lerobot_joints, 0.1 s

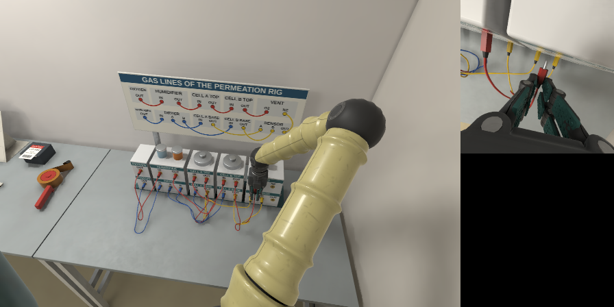R joints 142 46 -5 106 -56 -37 40, 629 -558 1026, 0 0 -100, -45 -89 -1, 13. Torso joints 819. Camera -8 -194 1945, 69 -25 -68, -32 -95 3
{"j1.pos": 141.9, "j2.pos": 46.1, "j3.pos": -5.3, "j4.pos": 106.0, "j5.pos": -55.9, "j6.pos": -37.5, "j7.pos": 39.7, "grip.pos": 12, "t1.pos": 818.9}

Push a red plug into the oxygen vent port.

{"j1.pos": 140.4, "j2.pos": 47.2, "j3.pos": -3.0, "j4.pos": 103.1, "j5.pos": -53.8, "j6.pos": -41.3, "j7.pos": 36.3, "grip.pos": 0, "t1.pos": 818.9}
